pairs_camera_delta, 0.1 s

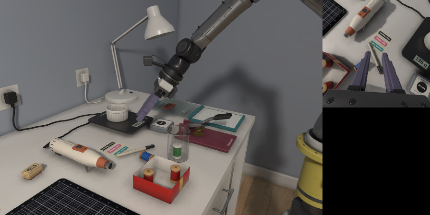R -63 24 758, -59 76 27, -6 -37 93, 26. Camera 432, 3 -93 -37

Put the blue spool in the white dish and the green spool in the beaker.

position x=+6 y=+8 z=-7 rotation rx=+0.3 ry=+4.8 rz=+1.6 grip=+15
